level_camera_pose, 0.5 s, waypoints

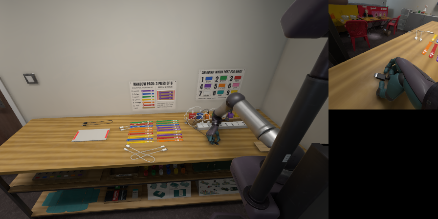R 389 827 854, 26 86 -43, -85 0 -52, 14, tips 18 26 106, 17 68 107, 6 43 74, -10 40 66, -21 39 59. Base. Camera 823, 0 52 85, 100 0 0
R597707464526586457415500448014t500500500i500500500m500500500r500500500l500500500 B500500500

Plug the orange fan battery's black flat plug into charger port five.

R597707464526586457415500448004t500506500i501492500l500500499
